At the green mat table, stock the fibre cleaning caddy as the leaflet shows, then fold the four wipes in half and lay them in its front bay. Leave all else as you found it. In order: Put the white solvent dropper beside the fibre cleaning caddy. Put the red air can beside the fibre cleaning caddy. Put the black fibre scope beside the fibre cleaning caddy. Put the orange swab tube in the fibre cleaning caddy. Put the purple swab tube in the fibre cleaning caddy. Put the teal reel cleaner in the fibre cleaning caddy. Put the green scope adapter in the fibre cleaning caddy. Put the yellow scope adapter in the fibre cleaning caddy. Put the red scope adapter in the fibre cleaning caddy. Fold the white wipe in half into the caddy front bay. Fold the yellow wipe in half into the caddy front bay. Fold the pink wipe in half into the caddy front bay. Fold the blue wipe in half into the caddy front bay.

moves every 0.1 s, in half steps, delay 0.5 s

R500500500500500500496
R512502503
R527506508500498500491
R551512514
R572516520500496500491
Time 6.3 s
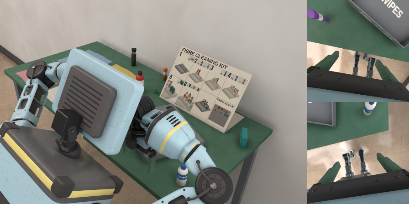C534 R497692439500600500572500430110e549660387 L460702503500600500571500430110e392667535

R585518524500496500500e517530481
R588520523500496500491
R588520523501496498500
R587522525501496498491e510522487
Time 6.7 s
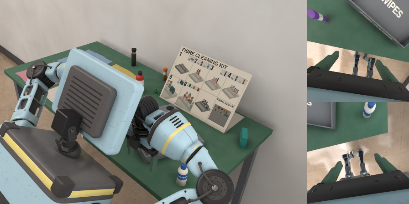C534 R501693440500600500573500431097e550662386 L460702503500600500571500430110e392667535

R580524526501496498500e506514492
R570528524501496498496e506516496
R555528520501496498500
R537522516
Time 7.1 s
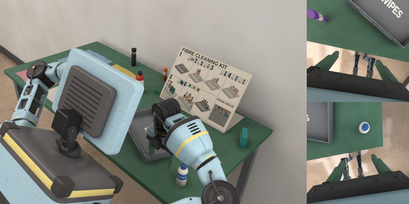C534 R522698446499600500575500434079e554671382 L460702503500600500571500430110e391667535

R519514511
hold
hold
hold
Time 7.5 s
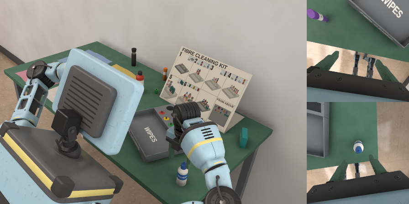C534 R537703451500600500577500436066e556675381 L460702503500600500571500430110e391667535

hold
R500512500
R499526502500498500496
R499544502
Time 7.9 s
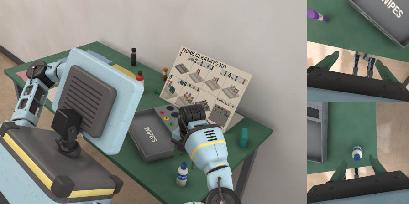C534 R539705453500600500577500436066e556676381 L460702503500600500571500430110e391667535

R497556503500500500490
R497556501
R500550500499500502497
R500538500e503512493
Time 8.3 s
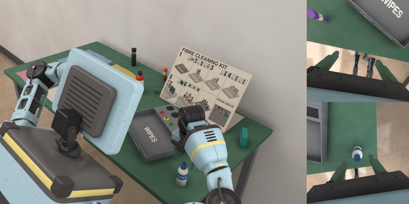C534 R539708453500600500577500436065e557677381 L460702503500600500571500430110e391667535

R500526500
R500512500
hold
hold
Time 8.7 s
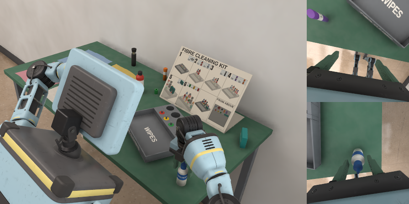C534 R539720453500600500577500436052e558683380 L460702503500600500571500430110e391667535

hold
R500500500500498500460
R500500500500498500460
R500500500500500500460
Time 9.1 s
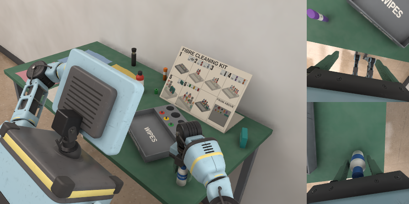C534 R539723453500600500577500436052e558684379 L460702503500600500571500430110e392667535

R500498500500500500490
R500498500500500500490
R500500500500500500490
hold
hold
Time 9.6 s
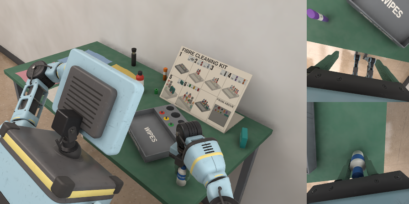C534 R539723453500600500578500437037e558684379 L460702503500600500571500430110e392667535

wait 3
R500484500 L504498511500506500500
R499464502 L510496522500512500492
R496444509 L519492537500518500500
R490432518 L525490548500524500490
R482438536501498498500 L527488553500528500500
R476454555501496498500e477458553 L526488555500528500495
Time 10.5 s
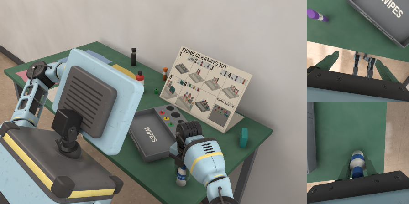C534 R539723453499600499578500437037e558684379 L460702504500600500571500429110e392667535

R470476568500494500500e473464562 L527490553501528498500
R468490573502494501500 L527490553503526499495
R467498575502494501500 L527488553502526501500
R468496573501494498500 L527488553502528501494e522496494
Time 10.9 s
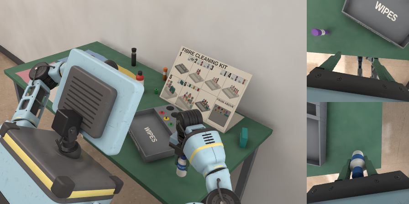C534 R537709457500600500578500437037e556677386 L465700514500600499557500418097e395669535

R468496573501494498500 L527490553501528498500e522494494
R468498573501494498500 L526488551501526498496
R470498570 L523490547502526501500
R474500560502496501500 L521492542502522501500
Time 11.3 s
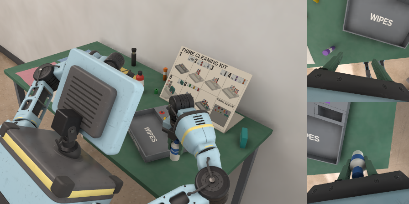C534 R530706473499600500581500441037e549672401 L471697526500600499539500408087e399670535

R481498544502496501500 L517494531501516498500
R487498529 L510494522501512498500
R494498515501498498500 L506496511
hold
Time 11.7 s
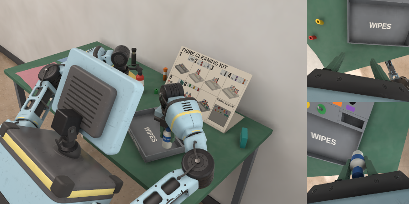C534 R523705488500600500583499444037e540671416 L476695537500600500519500402077e405669534

hold
hold
hold
B505503500
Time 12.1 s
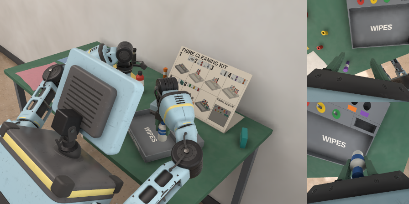C534 R520705496500600500584500446037e535671422 L479694542500600500509500400077e408669533

B514509500
R500502504 B524516500
B533522500
B541527500
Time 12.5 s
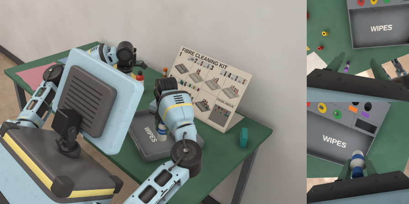C534 R520705496501600500584500446037e535671422 L479694542500600500510500400077e408669533

B546530500
B550533500
B552534500
B552534500
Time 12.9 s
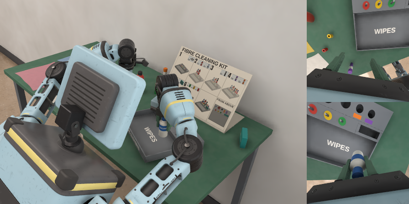C534 R521705504501600501584500446037e536671428 L481694550500600500510500400077e409669539

B549532500
B545529500
B539526500
B532521500
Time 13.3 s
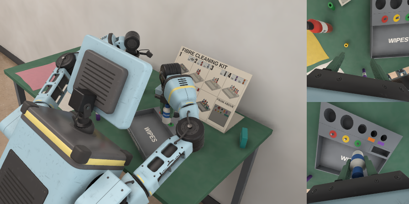C534 R527705532501600500584500446037e542671459 L486694578500600500510500400077e415669569

B523515500
B514509500
hold
hold
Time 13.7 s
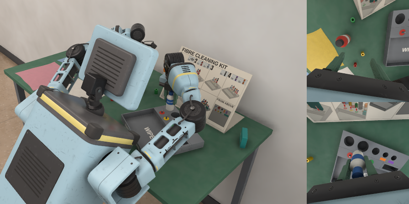C534 R531705554501600500584500446037e546671477 L490694600500600500510500400077e419669588

R499514497 B500500500
R497532501
R499542506
R498536505
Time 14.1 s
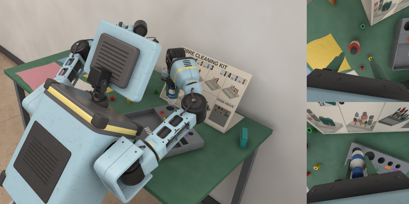C534 R533705564501600500584500446037e548671490 L493694611500600500510500400077e422669601

R497520501
R498506499
R500500500499500502500
R500500500
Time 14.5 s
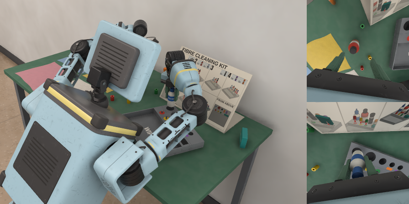C534 R533710564501600500584500446037e549672490 L493694610500600500510500400077e422669601

hold
hold
R499500502
R498502504
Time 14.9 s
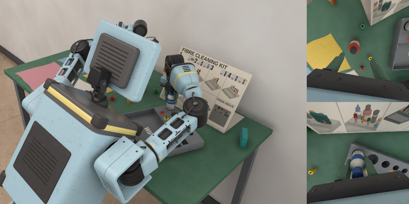C534 R533713564500600500584500446037e550675491 L492694610500600500510500400077e422669601

R499504502
R500506500
R500508500
R500510500
R500508500
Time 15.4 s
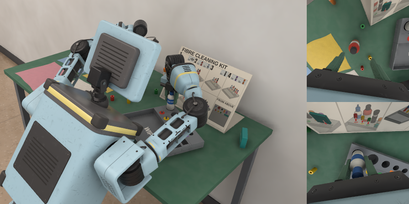C534 R533714565500600500584500446037e550675491 L492694610500600500510500400077e422669601

R500508500
R500508500
R500508500
R500508500
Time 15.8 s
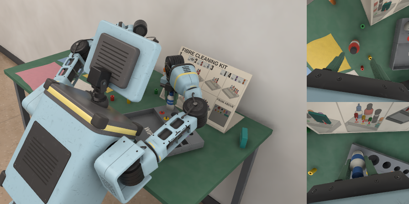C534 R532715565500600500584500446037e550676491 L492694610500600500510500400077e422669601

R500508500
R501510498
R501510498
R500508500
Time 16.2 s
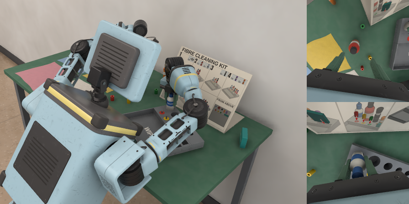C534 R532717565500600500584500446037e551677491 L492694610500600500510500400077e422669601

R500508500
R500508500
R500508500
R500506500
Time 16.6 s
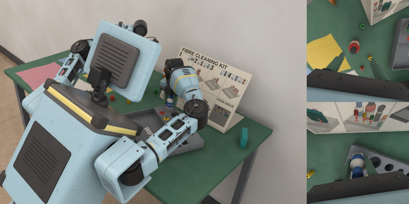C534 R532719565500600500584500446037e551678491 L492694610500600500510500400077e422669601

R500508500
hold
R500500500
hold
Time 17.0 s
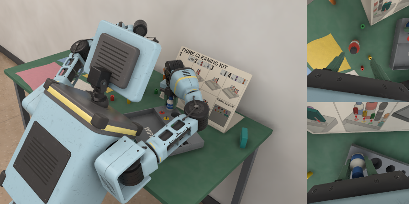C534 R532721565500600500584500446037e552679491 L492694610500600500510500400077e422669601

hold
hold
hold
hold
R500500500500500500515
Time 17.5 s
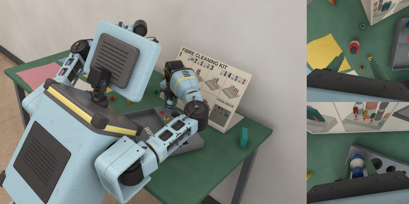C534 R532721565500600500584500446037e552679491 L492694610500600500510500400077e422669601

hold
hold
hold
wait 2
R500482500 L501504503500500500497
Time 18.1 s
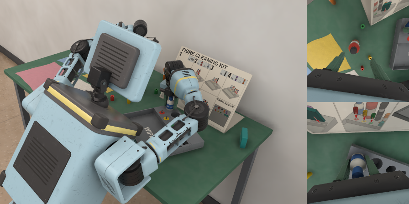C534 R532721565500600500584500446052e552679491 L492694610500600500510500400077e422669601

R500460500 L500506504500500500495
R500434500 L501512507
R500418500 L503516508
R499408497 L503518508
R503412488 L502518510500500500496
R513436460500502500500 L503518508
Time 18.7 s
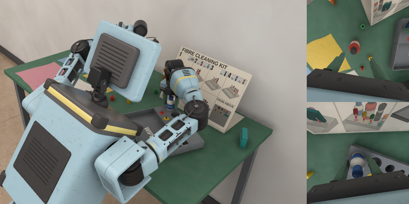C534 R533717565500600500584500446052e551677491 L493695611500600500510500400072e422670601

R522462431 L501518507
R528486416500504500500e553490425 L502518505
R528500412500504500500e549482412 L503518503500500500497
R527506409500504500500e546488409 L503518503
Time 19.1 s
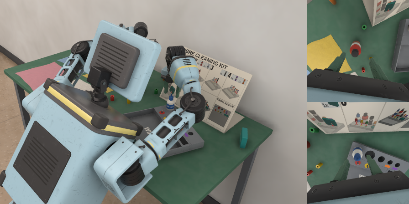C534 R533700564500600500584500446052e547670492 L493698612500600500510500400068e422671602

R527506407498504499500 L501518503
R528508410497504501500 L501520503
R528508412499504502500 L499520502
R526506411500504500500 L500520500
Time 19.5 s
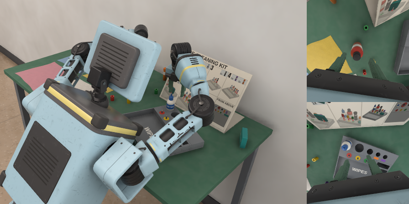C534 R537693549500600500583500444052e554666481 L493702614500600500510500400064e422673602

R527506409498504499500e521512413 L500518500500500500497
R527506409497504501500e515512411 L500518500
R528506410499504502500 L500520500
R528506412499504502500 L500520500
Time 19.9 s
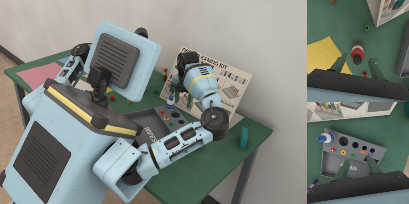C534 R544695527500600501581500442052e565667457 L494706614500600500510500400065e421676603

R528506412498504499500 L500520500
R524504419498504499500 L500518500
R521504426 L500516500
R518504444500502500500 L500512500
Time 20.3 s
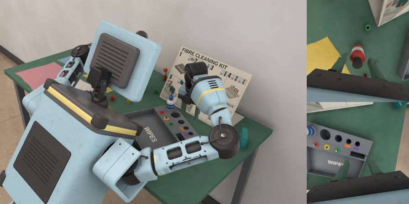C534 R550696507500600501579500439052e569670437 L494711614500600500510500400062e420678604

R512502464e492504464 L500508500
R505502483e495502481
Re499500497
hold
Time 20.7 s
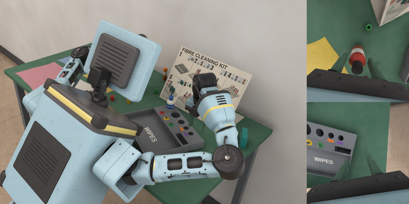C534 R556697489500600500578500437052e569676421 L494715614500600500510500400062e420680605

hold
L500500500500500500460
L500500500500500500460
L500500500500500500460
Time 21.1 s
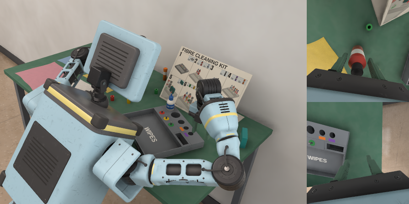C534 R557698484501600500578500437052e568677415 L494716614500600500510500400062e419681605

L500500500500500500460
L500500500500500500490
L500500500500500500490
L500500500500500500490
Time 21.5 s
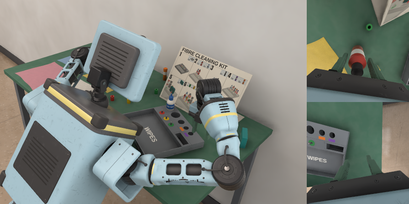C534 R557698485501600500578500437052e568677416 L494716614500600500510500400045e419681605

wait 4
L500486500
L500470500
L501448498e507470490
L501432492e513462486
L506432476502502501500e514464484
L511444461e518466484
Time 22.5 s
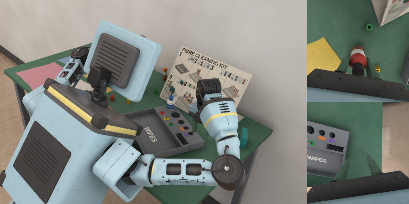C534 R557698485501600500578500437052e568677416 L494715614500600500510500400043e419681605

L515466445500504500500
L517484436500506500500
L520494430500506500500
L519498427500506500500
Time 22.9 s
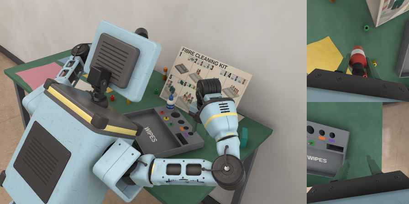C534 R557698485501600500578500437052e568677416 L494702612500600500509500400043e422673602

L519502427499506502500
L520502430497506501500
L520500428498506499500e523490486
L520500428500506500500e525486483
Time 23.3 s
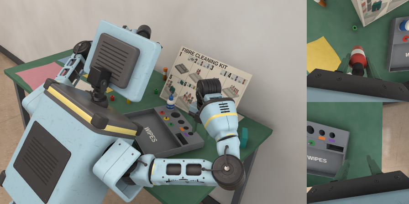C534 R557698485501600500578500437052e568677416 L498697599500600501506501400043e426670600

L520500430500506500500
L523500432500506500500
L530500432500506500500
L533500434500508500500
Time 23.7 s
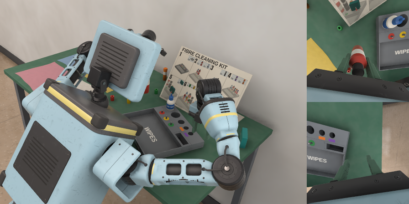C534 R557698485501600500578500437052e568677416 L502697585500600500501500400043e430670598

L539500436498508499500
L543500442498508499500e547488462
L546502444500510500500
L550500445501510498500
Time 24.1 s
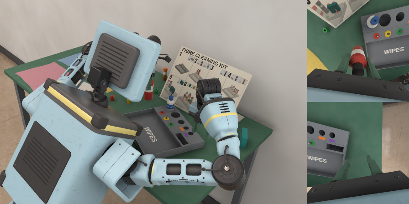C534 R557698485501600500578500437052e568677416 L508697568500600501496501400043e439667593

L558502453500508500500
L561502466500506500500
L565506491501506498500
L565508515
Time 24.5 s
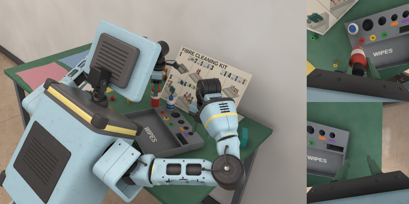C534 R557698485501600500578500437052e568677416 L517697554499600500489500401043e449665584

L556514527
L542522525
L524526515
L508524506e504506502
